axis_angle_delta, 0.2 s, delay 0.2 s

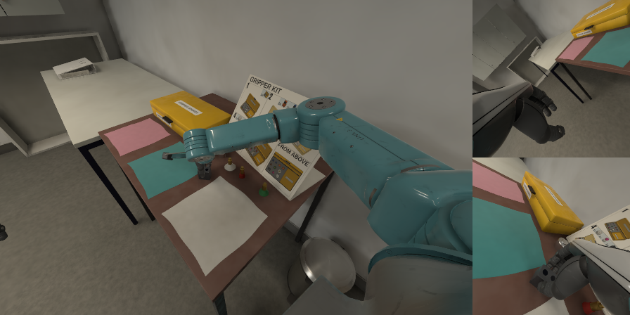R 601 -211 36, 7 7 -99, 76 -66 1, 23, tips 16 25 125, 21 64 126, 5 64 125. L 526 243 152, 8 0 -100, -100 0 -8, 32, tips 15 -23 124, 22 -71 125, 4 -70 125. Base. Head -34 41. Camera 160 -47 495, 62 -42 -66, -56 -83 0

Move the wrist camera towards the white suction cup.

right position: 0.0 0.0 0.0; gripper: 3.9; thumb: 0.0 -0.8 0.0; index: 0.0 1.1 0.0; middle: 0.0 1.0 0.0
left position: 0.0 0.0 0.0; gripper: 3.2; thumb: 0.0 0.0 0.0; index: 0.0 0.1 0.0; middle: 0.0 0.0 0.0
base: 0.0 0.0 0.0
head: 0.1 0.0
